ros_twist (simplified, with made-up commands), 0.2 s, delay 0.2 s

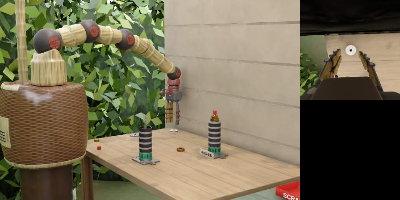R 831 134 69, -2 -1 -100, -1 -100 1, 63. Base. Camera -653 -1913 581, 54 83 -15, 84 -54 -1

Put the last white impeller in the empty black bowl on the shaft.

twist: {linear: {x: -0.002, y: -0.001, z: 0.002}, angular: {x: 0.00, y: 0.00, z: 0.00}}
gripper: {position: 0.063}
cmd_vel: {linear: {x: 0.000, y: 0.000}, angular: {z: 0.00}}
